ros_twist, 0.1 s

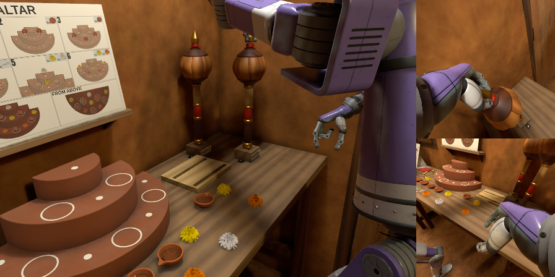R 286 -94 166, -30 29 -91, 69 72 0, 28, tips 15 17 124, 15 77 126, 6 43 75, -10 40 66. L 617 17 486, -1 0 -100, -34 94 0, 21, tips 15 -29 124, 24 -63 125, 6 -66 126, -11 -43 55. Base. Camera -428 598 562, 87 -34 -37, -37 -93 -2

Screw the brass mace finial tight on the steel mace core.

right_twist: {linear: {x: 0.000, y: 0.000, z: 0.000}, angular: {x: 0.00, y: 0.00, z: 0.00}}
right_gripper: {position: 0.028}
right_thumb: {thumb_x: 0.000, thumb_y: 0.000, thumb_z: 0.000}
right_index: {index_x: 0.000, index_y: 0.000, index_z: 0.000}
right_middle: {middle_x: 0.000, middle_y: 0.000, middle_z: 0.000}
right_ring: {ring_x: 0.000, ring_y: 0.000, ring_z: 0.000}
left_twist: {linear: {x: 0.000, y: 0.000, z: 0.000}, angular: {x: 0.00, y: 0.00, z: 0.22}}
left_gripper: {position: 0.006}
left_thumb: {thumb_x: -0.003, thumb_y: 0.042, thumb_z: 0.015}
left_index: {index_x: 0.004, index_y: -0.021, index_z: 0.007}
left_middle: {middle_x: 0.002, middle_y: -0.022, middle_z: 0.011}
left_ring: {ring_x: 0.000, ring_y: 0.000, ring_z: 0.000}
cmd_vel: {linear: {x: 0.000, y: 0.000}, angular: {z: 0.00}}
